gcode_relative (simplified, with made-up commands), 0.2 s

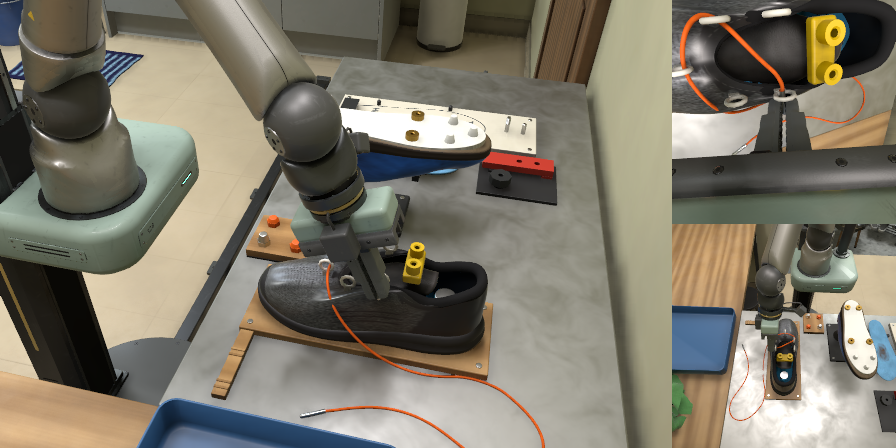R 528 -183 114, 38 0 -93, 93 -1 38, 4. Camera 603 -713 649, -17 75 -64, 97 24 1

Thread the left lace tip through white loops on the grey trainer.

G91 G1 X0.8 Y-10.7 Z-2.7 A0.0 B0.7 C0.0 S0.0
